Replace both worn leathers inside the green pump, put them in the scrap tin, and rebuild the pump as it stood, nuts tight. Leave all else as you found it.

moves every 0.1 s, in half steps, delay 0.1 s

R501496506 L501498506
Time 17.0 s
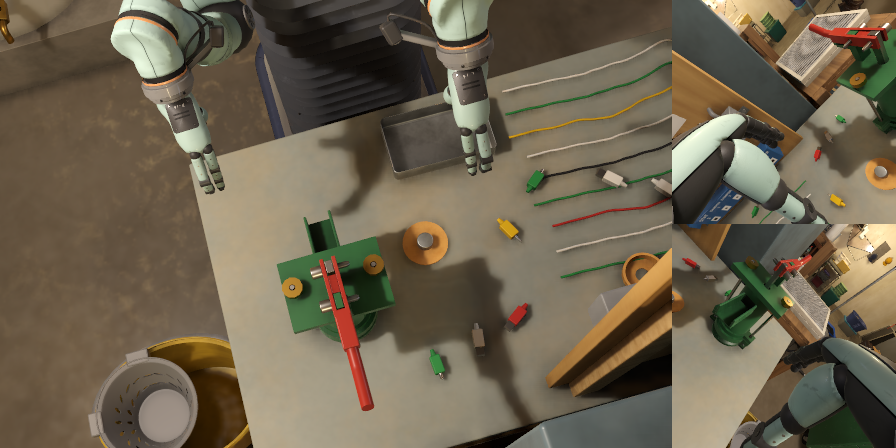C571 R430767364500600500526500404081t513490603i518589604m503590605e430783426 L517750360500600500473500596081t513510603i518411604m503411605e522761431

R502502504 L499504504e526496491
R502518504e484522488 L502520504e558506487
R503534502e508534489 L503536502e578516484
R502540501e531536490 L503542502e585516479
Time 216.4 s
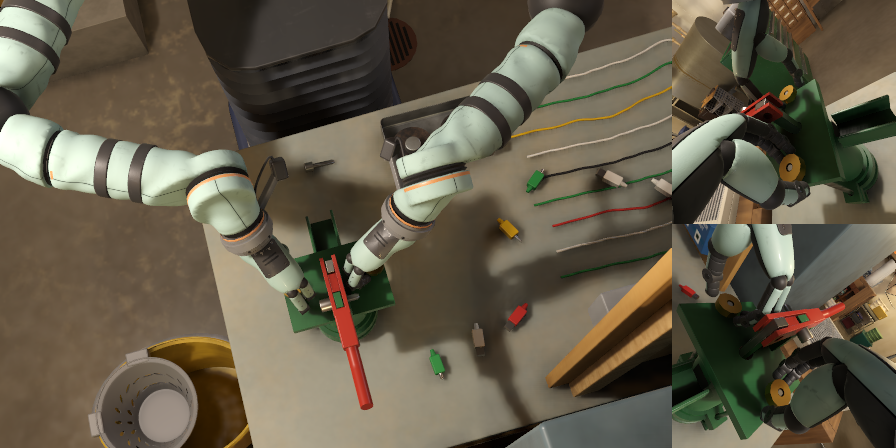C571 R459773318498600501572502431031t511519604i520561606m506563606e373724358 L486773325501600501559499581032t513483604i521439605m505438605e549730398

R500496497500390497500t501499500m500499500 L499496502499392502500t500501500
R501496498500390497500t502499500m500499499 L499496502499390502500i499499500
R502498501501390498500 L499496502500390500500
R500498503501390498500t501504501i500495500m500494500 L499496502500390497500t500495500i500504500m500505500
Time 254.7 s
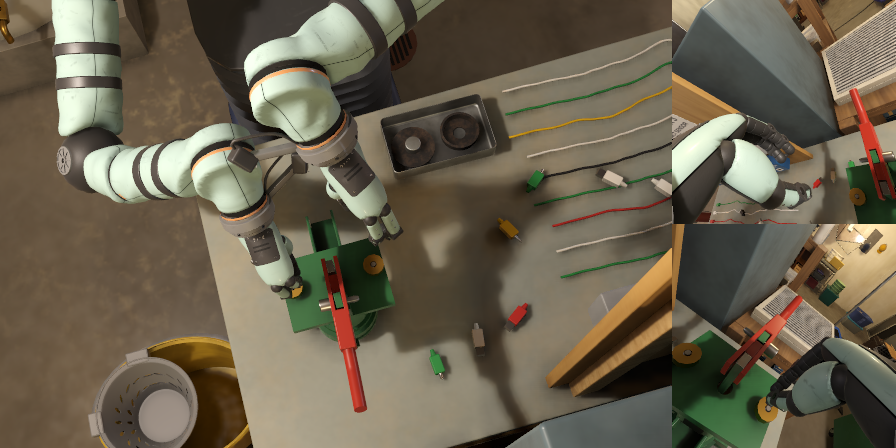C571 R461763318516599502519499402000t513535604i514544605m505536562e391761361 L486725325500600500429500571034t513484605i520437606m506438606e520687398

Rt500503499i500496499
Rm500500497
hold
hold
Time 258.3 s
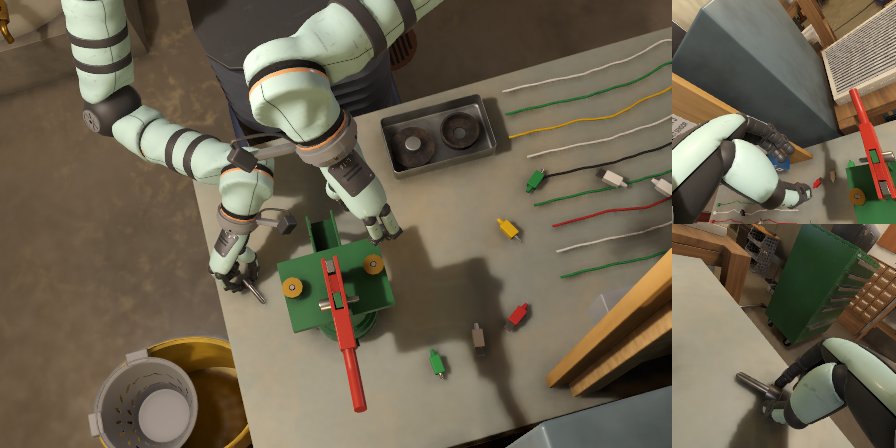C571 R433824333520595476424500436007t513525604i513551606m505536562e381799400 L486725325500600500429500571034t513484605i520438606m506438606e519687397

Rt500504500i501494500
Rt500502500i500497499
Rt501507498i501492497m500500499
Rt501512496i502488495m500500497
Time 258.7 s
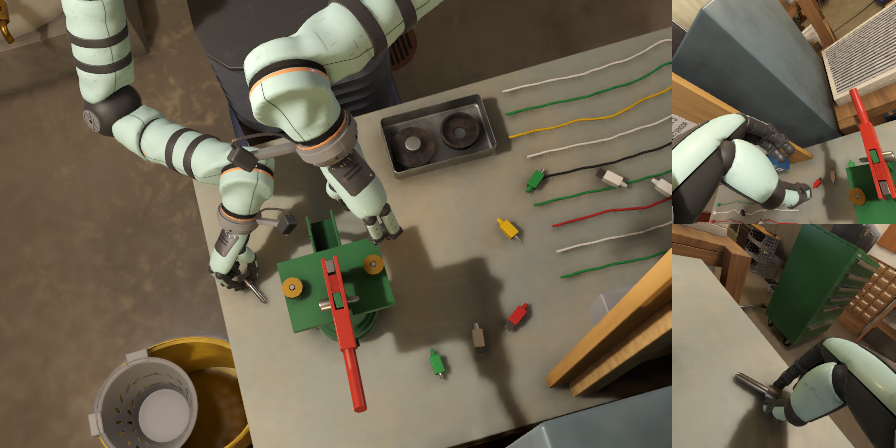C571 R433824333520595476424500435006t513525605i513550606m505536562e381799400 L486725325500600500429500571034t513484605i520438606m506438606e519687397

Rt501513495i502487495
Rt501514495i502487495m500500497
Rm500500497
hold
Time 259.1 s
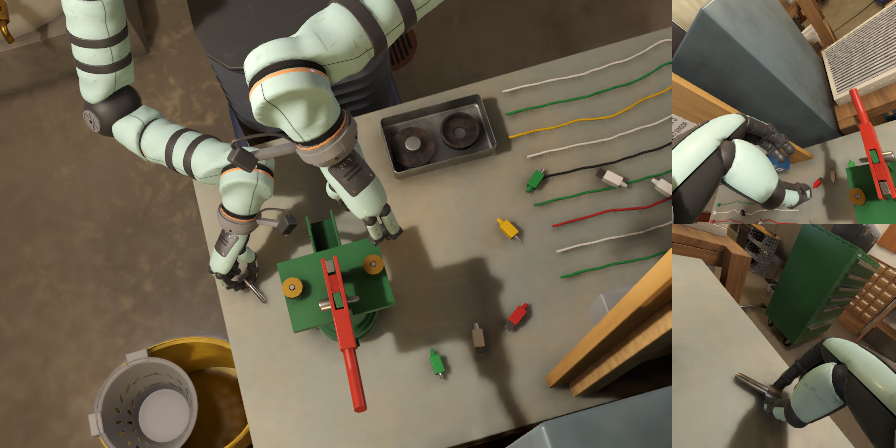C571 R433824333520595476424500435004t513526604i513549605m506536558e381799400 L486725325500600500429500571034t513484605i520438606m506438606e519687397

Rm500500497
R502496501
hold
Rm500500498
hold
R500494503
R500478503m500501498e515506506
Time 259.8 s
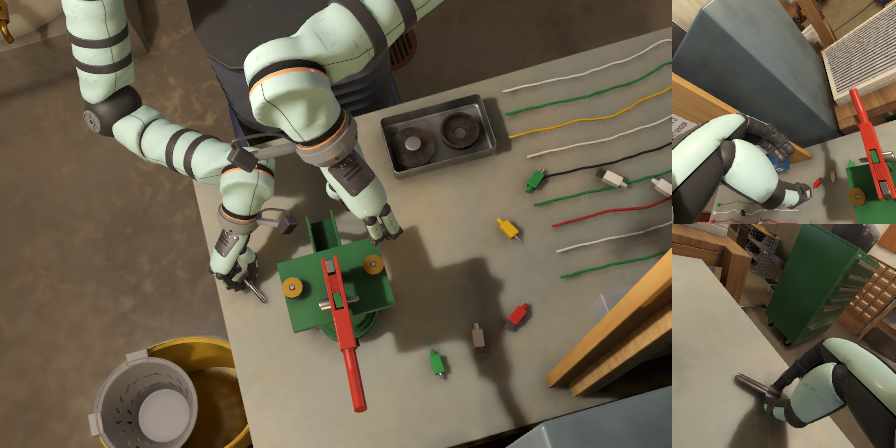C571 R433823333520595476424500435004t513526604i513549605m506537554e382799400 L486725325500600500429500571034t513484605i520438606m506438606e519687397

R499460502e526510511
R494442498500494500500
R488426489498486499500
R478410475498470496500e467476464
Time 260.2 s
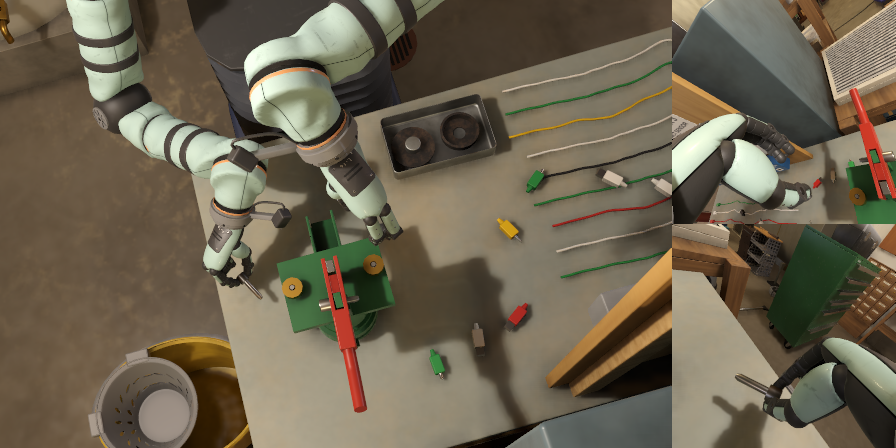C571 R431810331523595478429501430005t513526604i513549605m506538553e385800400 L486725325500600500429500571034t513484605i520438606m506438606e519687397

R474400464498454496500e439458445
R481392457497444493500e438446435
R497388456499442492500e452440432
R519388459499442492500e475434428
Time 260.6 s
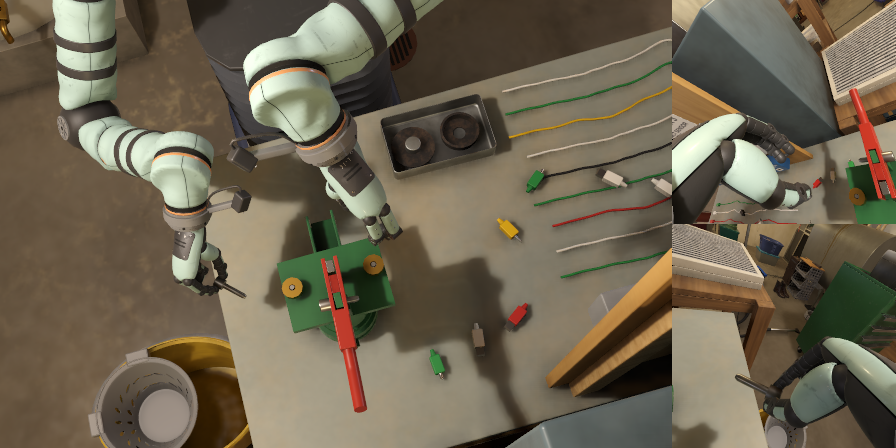C571 R429787322535593489464502407005t513527604i513549605m506538553e373790387 L486725324500600500429500571034t513484605i520438606m506438606e519687397

R541392463497442493500e487426428
R564402472499442492500e510432431
R580412483499444492500e535444439
R588432493499450492500
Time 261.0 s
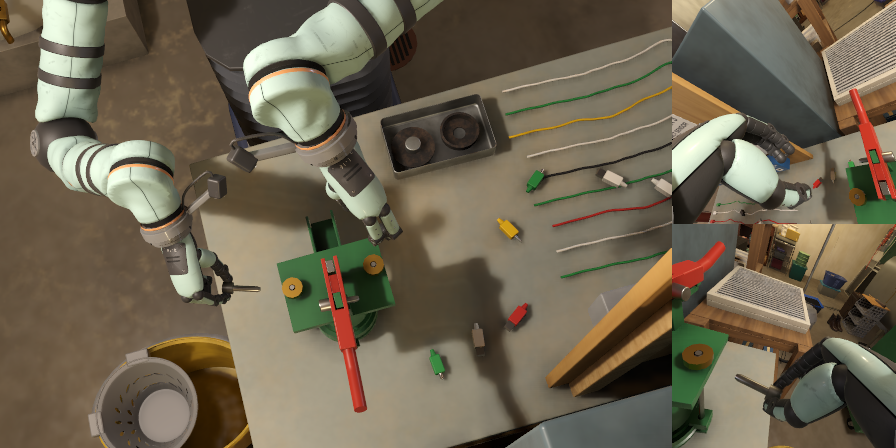C571 R443767316541591504505502400005t512527604i513549605m506538553e375775372 L486725324500600500429500571034t513484605i520438606m506438606e520687397

R588452501497460493500
R573472507499474494500
R554486511500488497500
R529492508
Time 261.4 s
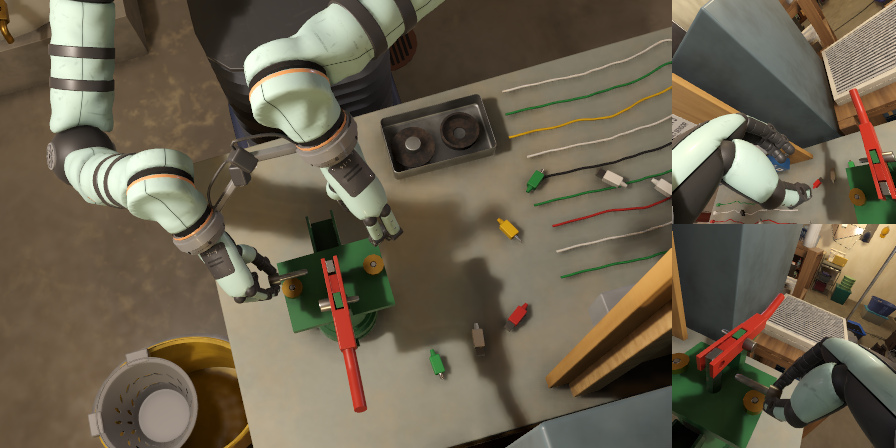C571 R456762317542590510522501402005t512527604i513549605m506538553e385770367 L486725324500600500429500571034t513484605i520437606m506438606e519687398

Rt502513496
R500498503
hold
hold
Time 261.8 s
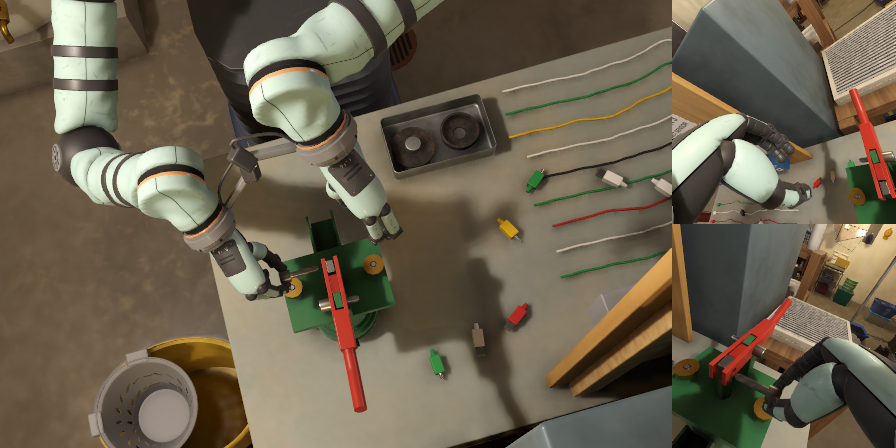C571 R457762317542590510522501402005t513526604i513549605m506538553e385770367 L486725325500600500429500571034t513484605i520438606m506438606e519687398

hold
R503498502
R506500502500502497500
R506500502
R506500502501502498500
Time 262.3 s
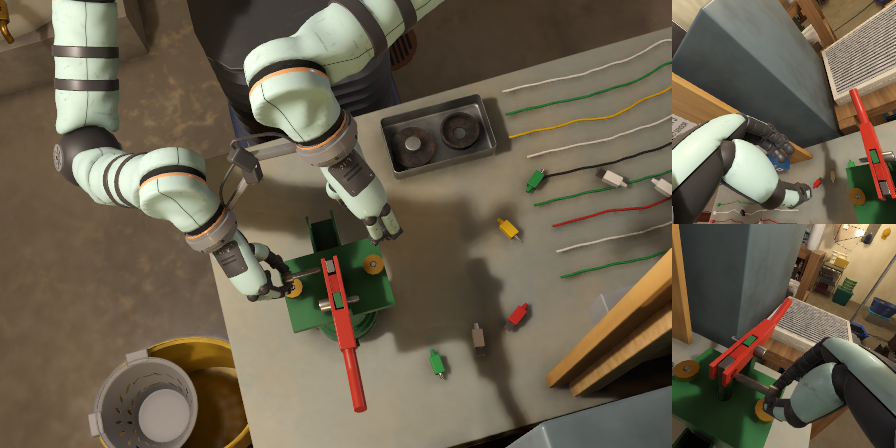C571 R458763317543590510521501402005t513526604i513549605m506538553e386771367 L486725325500600500429500571034t513484605i520438606m506438606e519687398

R503498502500502500500
hold
hold
R505496503
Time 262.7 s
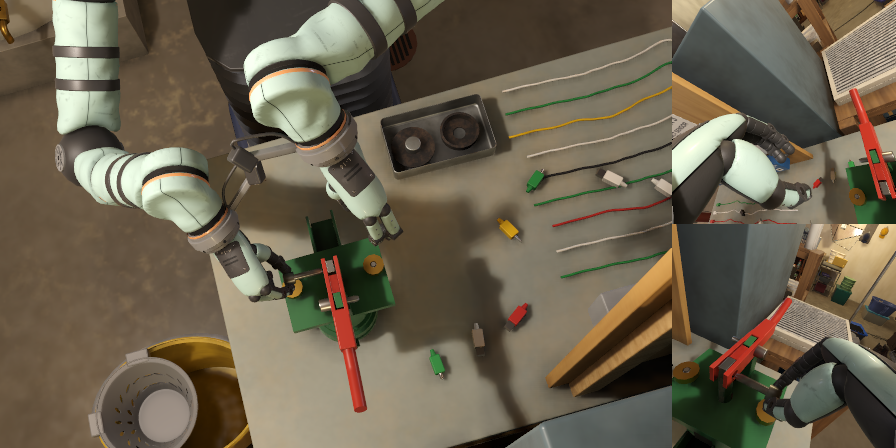C571 R459763317544590510520501402005t513526604i513549605m506538553e386771367 L486725325500600500429500571034t513484605i520438606m506438606e519687398

R509496504
R511496505
R511498505
R508498506
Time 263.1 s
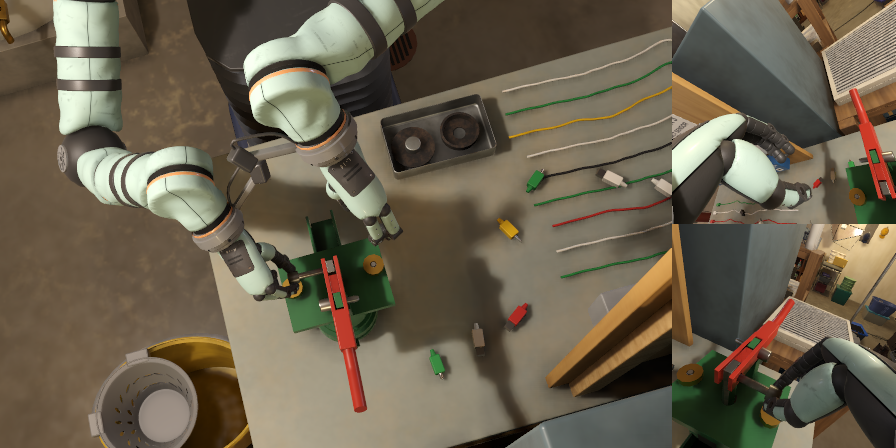C571 R461763318544590510520501402005t513526604i513549605m506538553e387771367 L486725325500600500429500571034t513484605i520438606m506438606e519687398

R507496505
R505496503
hold
hold
